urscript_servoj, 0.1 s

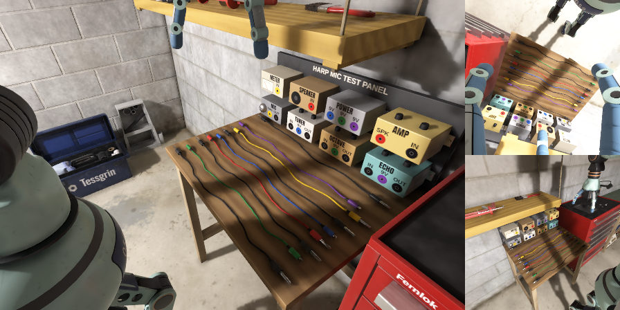R joints 9 -9 107 1 76 -99, 343 -54 449, 0 0 -100, 0 100 0, 142, tips 0 -82 147, 71 41 147, -71 41 147. Torso joints 287. Base. Camera 159 -419 535, 34 72 -60, 88 -47 -6
servoj([0.1622, -0.1632, 1.8600, 0.0195, 1.3210, -1.7365])
rq_move(0)
set_thumb([0.000, -0.082, 0.147])
set_index([0.071, 0.041, 0.147])
set_middle([-0.071, 0.041, 0.147])
set_torso([0.287])
set_base([0.000, 0.000, 0.0000])

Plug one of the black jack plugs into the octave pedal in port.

servoj([0.1633, -0.1724, 1.8671, 0.0209, 1.3213, -1.7380])
set_base([0.026, 0.000, 0.0671])
